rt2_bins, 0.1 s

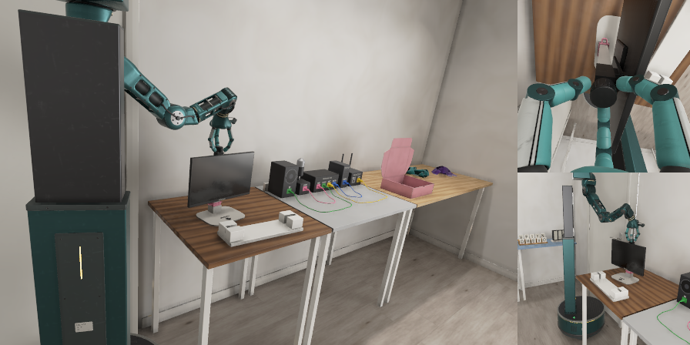R 379 -453 1103, 0 -1 -100, -99 -12 0, 39, tips 0 -28 153, 24 14 152, -24 14 153. Base. Camera -1034 -208 1408, 92 -29 -27, -27 -96 11

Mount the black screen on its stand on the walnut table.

0 128 128 128 128 128 168 207 128 131 128 126 127 128 130 127 128 128 128 128
